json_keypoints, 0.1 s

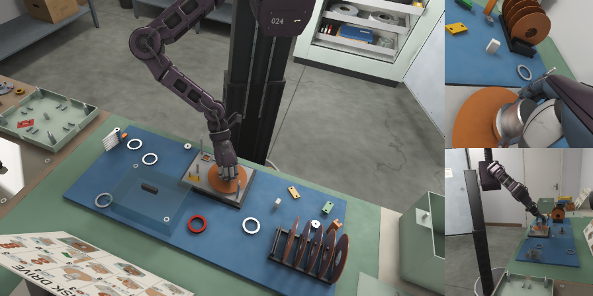R 403 -203 73, 1 0 -100, 97 25 1, 46, tips 12 9 105, 17 68 105, 3 67 105, -10 62 102, -23 63 92. Base. Camera 943 -337 799, -66 13 -74, 14 99 5
{"arm": {"points": [402.1, -202.6, 193.2, 371.2, -211.0, 72.9, 434.9, -194.4, 73.4], "thumb": [12.2, 9.1, 104.5], "index": [17.3, 67.8, 105.1], "middle": [3.2, 67.1, 105.1], "ring": [-10.5, 61.7, 102.3], "little": [-23.3, 63.1, 91.7]}, "base": [0.0, 0.0, 0.000]}

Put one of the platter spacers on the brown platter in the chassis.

{"arm": {"points": [402.0, -202.0, 176.9, 378.6, -208.6, 56.7, 427.9, -195.8, 57.2], "thumb": [12.8, 21.9, 103.5], "index": [17.8, 59.1, 104.4], "middle": [3.5, 61.8, 104.2], "ring": [-10.5, 61.6, 102.3], "little": [-23.3, 63.6, 91.7]}, "base": [0.0, 0.1, 0.000]}
